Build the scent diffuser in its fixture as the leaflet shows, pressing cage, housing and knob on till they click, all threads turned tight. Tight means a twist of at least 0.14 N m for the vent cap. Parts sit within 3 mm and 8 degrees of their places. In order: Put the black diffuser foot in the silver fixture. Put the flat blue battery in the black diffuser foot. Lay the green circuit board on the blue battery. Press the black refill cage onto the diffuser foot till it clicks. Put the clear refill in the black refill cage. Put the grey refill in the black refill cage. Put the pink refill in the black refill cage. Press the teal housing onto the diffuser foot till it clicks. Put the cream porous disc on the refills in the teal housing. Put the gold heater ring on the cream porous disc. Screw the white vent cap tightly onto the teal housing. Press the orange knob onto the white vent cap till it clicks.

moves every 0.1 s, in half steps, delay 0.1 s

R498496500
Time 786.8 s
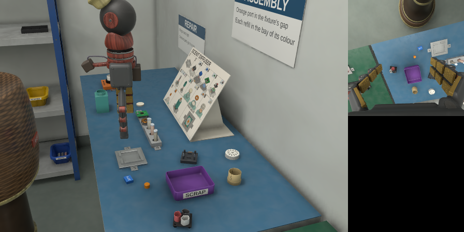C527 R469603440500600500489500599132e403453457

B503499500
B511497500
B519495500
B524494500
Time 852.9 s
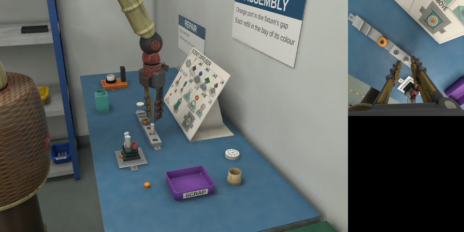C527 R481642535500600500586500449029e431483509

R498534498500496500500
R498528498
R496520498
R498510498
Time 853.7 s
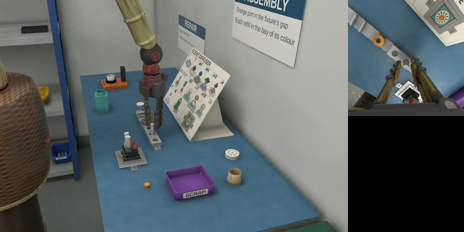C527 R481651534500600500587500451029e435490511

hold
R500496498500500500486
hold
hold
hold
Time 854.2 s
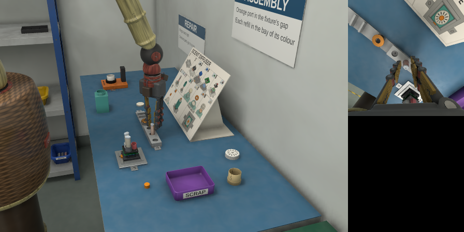C527 R481651534500600500587500451027e435490511

hold
hold
hold
hold
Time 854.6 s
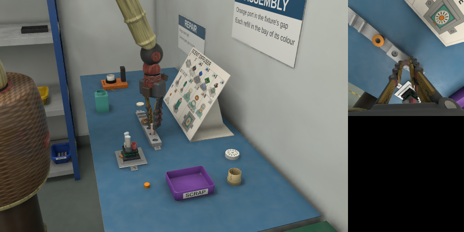C527 R481651534500600500587500451018e435490511

R498496498500500500495
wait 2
R498472498
R498450496
R496444490
R489460478500504500500
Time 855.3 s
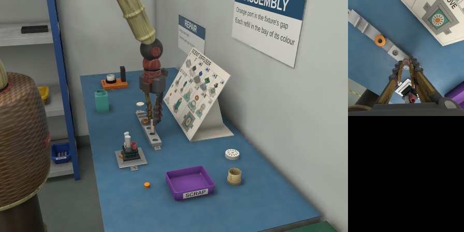C527 R482645534500600500587500451018e433486510

R483470459500510500500
R480470443500516502500
R473466421500524502500
R465464405500532500500
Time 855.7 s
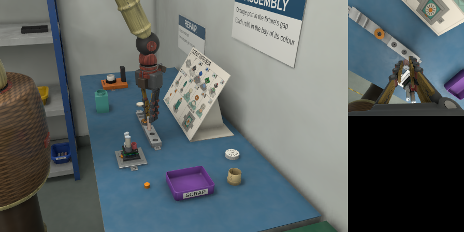C527 R478639526500600500583500444018e430480505

R459466397500534500500
R459472399500534500500
R469482415498526500500
R474492433498518502500
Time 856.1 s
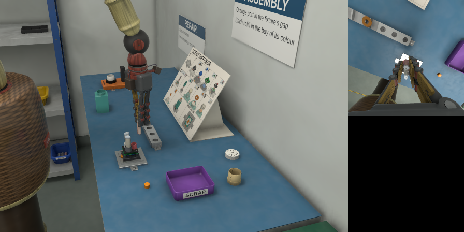C527 R471633506501600501568501427018e425471493

R483504455498510502500
R489510472
R494510486
R496504494
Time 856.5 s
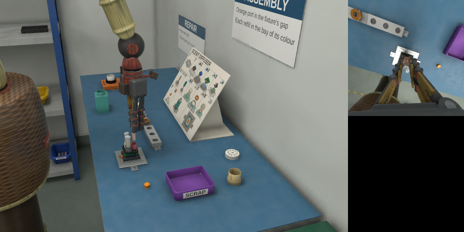C527 R468634498500600500563500423018e424470487

hold
hold
hold
R498502496
R498508496500498500500
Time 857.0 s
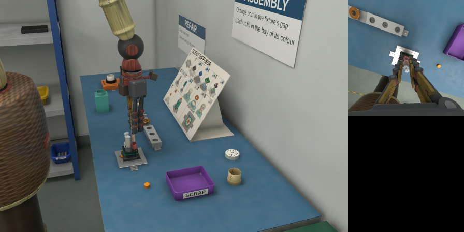C527 R468635498500600500563500423018e424471487

hold
hold
hold
R498498498
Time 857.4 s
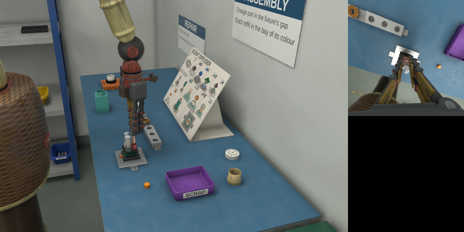C527 R468636498500600500564500423018e425472487

R498498498
hold
hold
R498500498
R498504498
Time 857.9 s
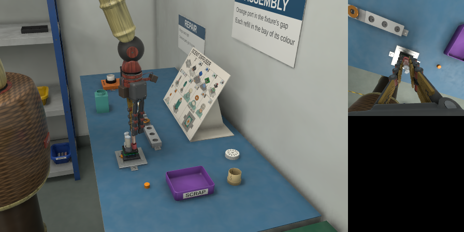C527 R468637498500600500564500423018e425472487

R498508498
R500510498
R498510498
R498510498
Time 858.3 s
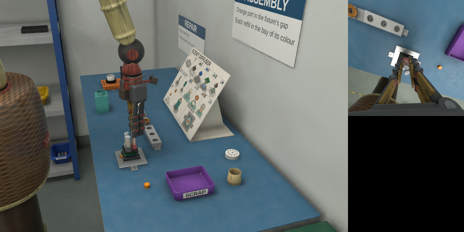C527 R468639498500600500564500423018e427474488

R498508498
R498510498
R498506498
R498502498
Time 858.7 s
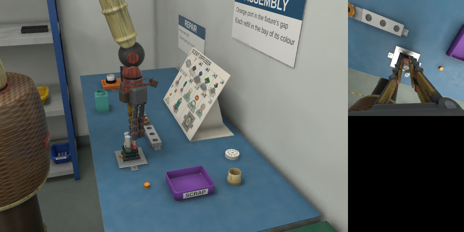C527 R468641498500600500564500423018e428475488

R498500498
hold
hold
R498498498500500500510
R498496498500500500508
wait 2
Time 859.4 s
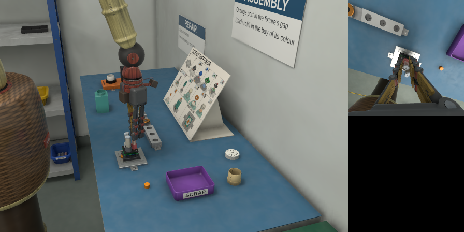C527 R468641498500600500564500423018e428475488

hold
hold
hold
hold
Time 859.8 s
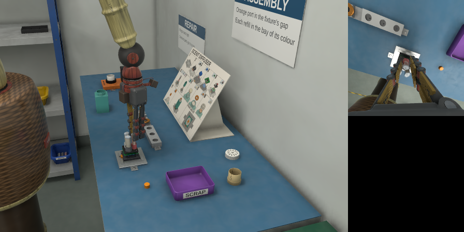C527 R468641498500600500564500423026e428475488

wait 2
R498474498500500498540
R498454500500500498540
R494450508500498500540
R485466518500496502540
